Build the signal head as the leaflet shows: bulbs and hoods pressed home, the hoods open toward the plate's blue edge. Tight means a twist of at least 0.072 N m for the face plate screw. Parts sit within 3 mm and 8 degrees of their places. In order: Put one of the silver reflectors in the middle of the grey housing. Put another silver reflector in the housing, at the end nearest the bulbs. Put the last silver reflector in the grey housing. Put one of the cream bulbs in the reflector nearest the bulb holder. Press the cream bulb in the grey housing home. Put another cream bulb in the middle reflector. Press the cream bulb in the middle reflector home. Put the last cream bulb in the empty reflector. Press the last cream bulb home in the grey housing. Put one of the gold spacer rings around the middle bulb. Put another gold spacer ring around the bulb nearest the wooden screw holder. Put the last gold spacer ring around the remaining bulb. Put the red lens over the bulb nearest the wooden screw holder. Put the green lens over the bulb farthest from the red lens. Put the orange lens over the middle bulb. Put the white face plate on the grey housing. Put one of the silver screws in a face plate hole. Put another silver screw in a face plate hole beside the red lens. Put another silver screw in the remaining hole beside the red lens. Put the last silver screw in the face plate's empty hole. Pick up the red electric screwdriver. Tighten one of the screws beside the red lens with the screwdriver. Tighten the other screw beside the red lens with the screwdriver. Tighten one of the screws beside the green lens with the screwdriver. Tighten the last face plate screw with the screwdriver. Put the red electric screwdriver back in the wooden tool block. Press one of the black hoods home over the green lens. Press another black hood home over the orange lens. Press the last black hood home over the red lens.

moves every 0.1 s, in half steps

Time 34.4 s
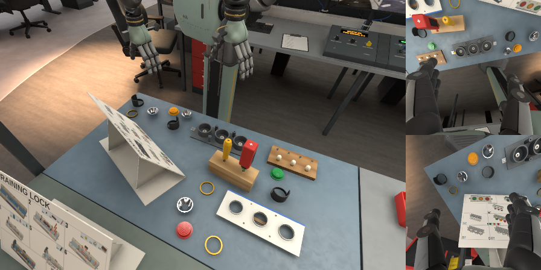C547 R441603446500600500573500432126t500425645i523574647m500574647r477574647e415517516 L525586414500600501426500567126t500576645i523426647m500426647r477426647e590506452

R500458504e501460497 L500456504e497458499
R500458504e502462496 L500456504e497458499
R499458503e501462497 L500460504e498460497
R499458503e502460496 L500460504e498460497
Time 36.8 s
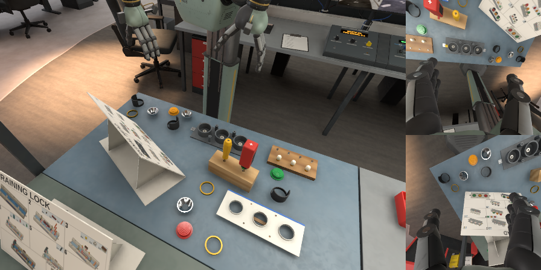C547 R441589446500600500573500432126t500425645i523574647m500574647r477574647e415501515 L532578411482598505408482536126t500576645i523426647m500426647r477426647e606505451

L506526501512470516500
L499528503516470514500
L492532505517470513500e522556486
L484536508517472513500e519566481
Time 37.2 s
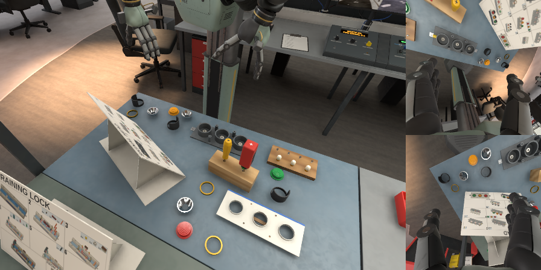C547 R441589446500600500573500432126t500425645i523574647m500574647r477574647e415501515 L531586411468594512406467507126t500576645i523426647m500426647r477426647e613517450

L478536509520474513500e516572476
L470536512522476512500e508570471
L462536515523478509500e499568465
L455534519521480508500e494568464
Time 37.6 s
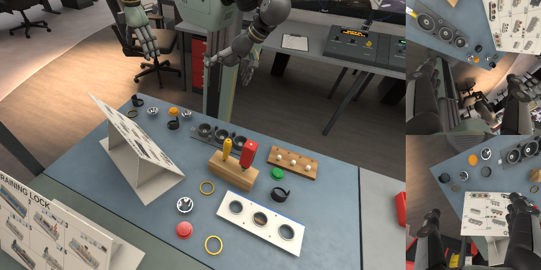C547 R442589446500600500573500432126t500425645i523574647m500574647r477574647e415501515 L523594414457588521410460484126t500576645i523426647m500426647r477426647e615533444

L447532522522482505500e486564459
L442530525523484502500e473560453
L440526524522486500500e466550453
L438522525519490497500e462538451
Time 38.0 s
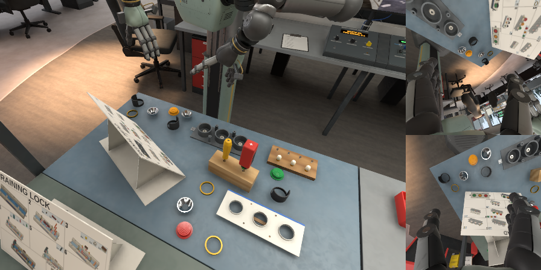C547 R441589446500600500573500432126t500425645i523574647m500574647r477574647e415501516 L510601418454583530413463467126t500576645i523426647m500426647r477426647e610545435

L438520530517492494500
L439516531515492490500e450530451
Re502502496 L443512529512492490500e447514453
L446510527509494487500e444500457
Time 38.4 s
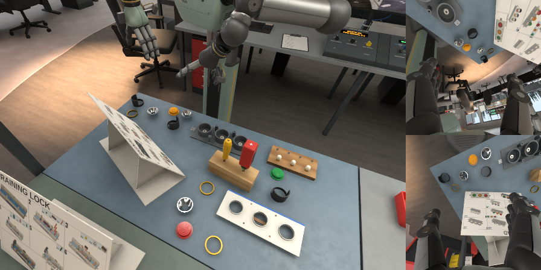C547 R441589446500600500573500432126t500425645i523574647m500574647r477574647e415501515 L498605424458583537413474459126t500576645i523426647m500426647r477426647e599551425

L449508528506494484500e439490456
L457506525504492481500e439480460
L465506520500492478500e439476463
L471506514496492479500e442470468
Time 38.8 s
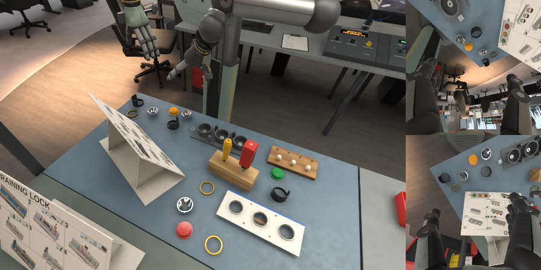C547 R441589446500600500573500432126t500425645i523574647m500574647r477574647e415501515 L489607428467587537412487454126t500576645i523426647m500426647r477426647e586547416

L478504509494490480500e447462477
L484502505492490479500e448458481
L490500499490490480500e455456486
L493498493488488481500e459454491
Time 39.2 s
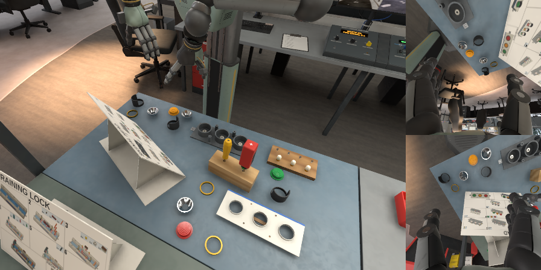C547 R441589446500600500573500432126t500425645i523574647m500574647r477574647e415501515 L486608428480594528415498447126t500576645i523426647m500426647r477426647e575538412

L497496488487486483500e462452496
L502496485485486484500e462452500
L505494482485486484500e466452503
L508492483486486485500e470456505
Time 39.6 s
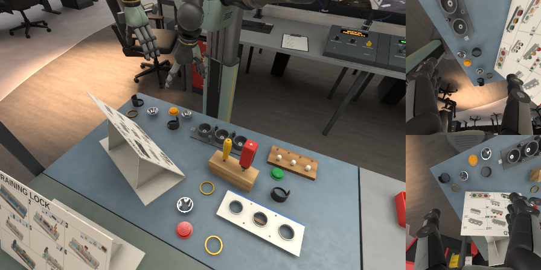C547 R441589446500600500573500432126t500425645i523574647m500574647r477574647e415501515 L487608423490598516422502438126t500576645i523426647m500426647r477426647e567527412

L508490483485488488500e474458507
L510490482485488488500e478462507
L510490482486488490500e481466507
L508490483489490493500e484470508
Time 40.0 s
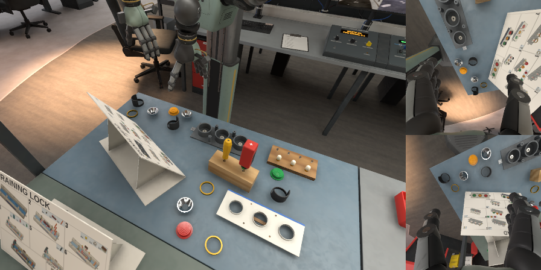C547 R441589446500600500573500432126t500425645i523574647m500574647r477574647e415501515 L489606418497600505428501431126t500576645i523426647m500426647r477426647e563519414

L507490489491492494500e487476506
L506492491492494495500e487482506
L506492494493496497500e492488505
L503494498496498498500e492492503
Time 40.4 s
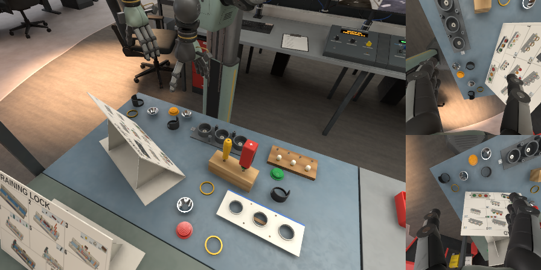C547 R441589446500600500573500432126t500425645i523574647m500574647r477574647e415501515 L490604416500600500431500428126t500576645i523426647m500426647r477426647e562515415

hold
hold
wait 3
L502498506
L500496507
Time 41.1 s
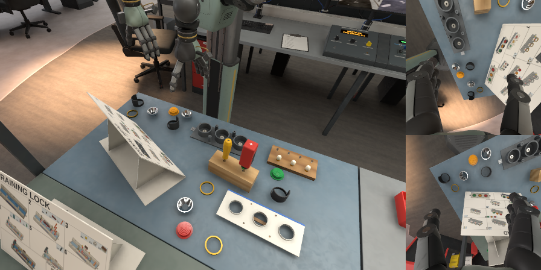C547 R441589446500600500573500432126t500425645i523574647m500574647r477574647e415501515 L490604416500600500431500428126t500576645i523426647m500426647r477426647e562514415

hold
hold
hold
R486502519 Lt500497500i500503500m500503500r500503500
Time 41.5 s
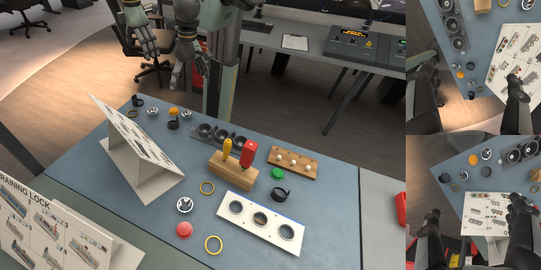C547 R441589447499600500573500432126t500425645i523574647m500574647r477574647e415501515 L490604416500600500431500428126t500576645i523426647m500426647r477426647e561514416

R471508537 L499502506t500494500i500506500m500506500r500506500
R454516558 L486512516t500491500i500509500m500509500r500509500
R439520572 L473524529t500489500i500510500m500510500r500510500
R426524585e434506571 L456540542500498500500t500490500i500511500m500511500r500511500
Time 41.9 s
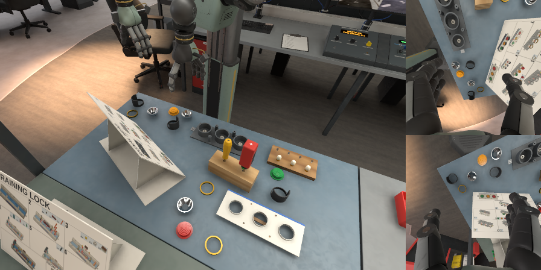C547 R432593457500600500573500432126t500425645i523574647m500574647r477574647e403502525 L488607418500600500431500428114t500567645i523436647m500436647r477436647e558515415

R421526593e434508582 L444556554t500492500i500511500m500511500r500511500
R421526593e436514586 L437566561t500494500i500511500m500511500r500511500
R421526593500500500500e443516589 L431572567500498500500t500494500i500511500m500511500r500511500
R420526594e447520593 L428576569t500494500i500511500m500511500r500511500
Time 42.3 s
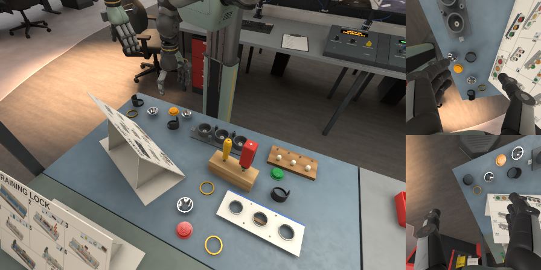C547 R415599478500600500573500432126t500425645i523574647m500574647r477574647e389505545 L474622431501600500432501427092t500559646i523449647m500449647r477449647e537518412

R421526593e456522594 L428576569501498502500t500493500i500504500m500504500r500504500
R423526592e463526595 L431574570t500492499i500504500m500504500r500504500
R425526590e469530593 L431574570501498502500t500491499i500504500m500504500r500504500
R432524583e476530586 L430576568t500499500i500501500m500501500r500501500
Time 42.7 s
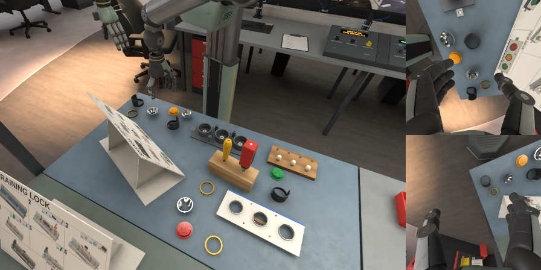C547 R397605498500600500573499432126t500425645i523574647m500574647r477574647e381511567 L458639446501600500433501426078t500551645i523455647m500455647r477455647e512528415

R442520570e484528572 L432578565499498503500t500491500i500507500m500507500r500507500
R458514553e491522553 L435582562t500500499i500501500m500501500r500501500
R472508534e496514531 L441584556500498500500t500496500
R489502516e497506514 L453584546t500496500i500502500m500502500r500502500
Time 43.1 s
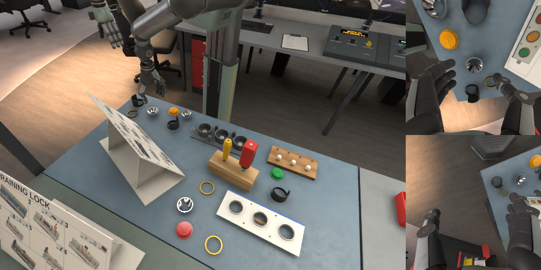C547 R387609511500600500573499432126t500425645i523574647m500574647r477574647e379516581 L441660461501600500434501425071t500547645i523458647m500458647r477458647e491542425

R499500503 L468576532501498502500t500483499i500508499m500508499r500508499
L485562517t500498500i500499500m500499500r500499500
L499544506i500497500m500497500r500497500
L503522501
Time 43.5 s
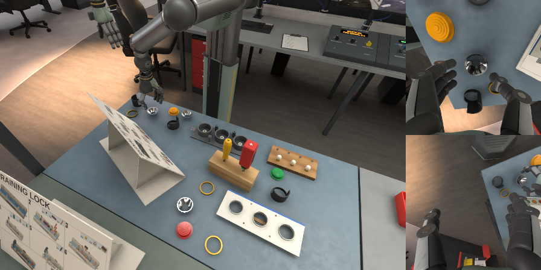C547 R387609511500600500573500432126t500425645i523574647m500574647r477574647e379516581 L438672464501600500435501424065t500542645i523459647m500459647r477459647e485554430

hold
hold
hold
hold
hold
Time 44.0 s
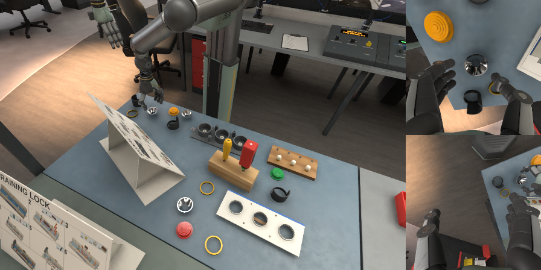C547 R386609511500600500573500432126t500425645i523574647m500574647r477574647e379516581 L438672464500600500435500424068t500544645i523458647m500458647r477458647e484554430

hold
hold
R506496501 L505498497
hold
hold
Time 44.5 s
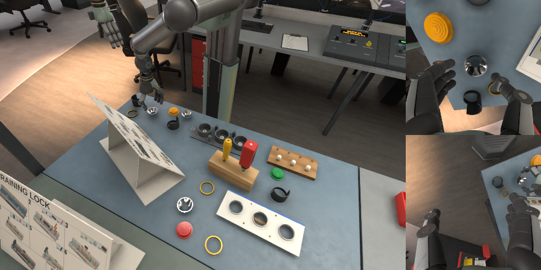C547 R387609511500600500573500432126t500425645i523574647m500574647r477574647e379516581 L438672464500600500435500424068t500544645i523458647m500458647r477458647e485554429

R504498500
hold
L503500501
L500514496
L498530489
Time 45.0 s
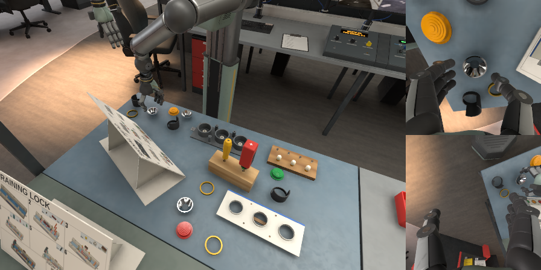C547 R387609511500600500573500432126t500425645i523574647m500574647r477574647e379516581 L438675463500600500435500424068t500544645i523458647m500458647r477458647e485555430

L500540493
L501540497
L503528501
hold
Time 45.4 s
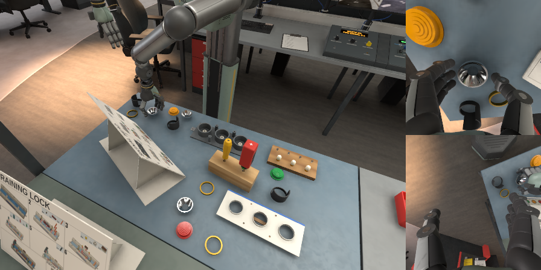C547 R387609511500600500573500432126t500425645i523574647m500574647r477574647e379516581 L438682462501600500435501424068t500544645i523458647m500458647r477458647e484561431

hold
hold
Lt500499500i500501500m500501500r500501500
L502500499t500495500i500504500m500504500r500504500
Li500505500m500505500r500505500
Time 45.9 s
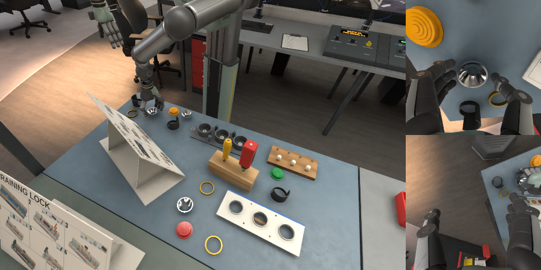C547 R387609511500600500573500432126t500425645i523574647m500574647r477574647e379516581 L438682462500600500435500424065t500542645i523459647m500459647r477459647e484561431

Lt500495500i500505500m500505500r500505500
Lt500495500i500505500m500505500r500505500
Lt500495500i500505500m500505500r500505500
Lt500495500i500505500m500505500r500505500
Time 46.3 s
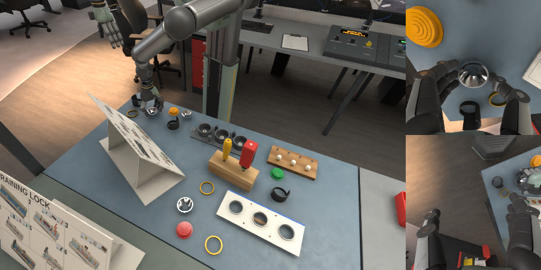C547 R387609511500600500573500432126t500425645i523574647m500574647r477574647e379516581 L438682462500600500435500424055t500537645i523465647m500465647r477465647e484561431

Lt500495500i500505500m500505500r500505500
Lt500501500i500505500m500500499r500505500
Lt500501500i500505500r500505500
Li500505500r500505500
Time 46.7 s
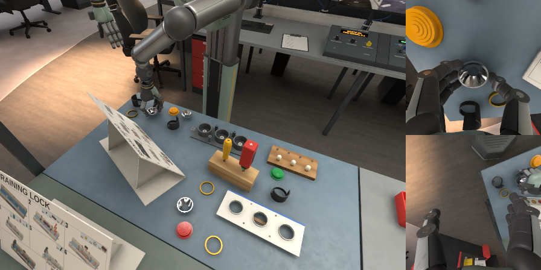C547 R387609511500600500573500432126t500425645i523574647m500574647r477574647e379516581 L438682462500600500435500424055t500537645i523471647m500464646r477471647e484561431

L503498501i500505500r500505500
L503486501i500505500m500500501r500505500
L503472501i500501500r500505500
L511454495r500506500
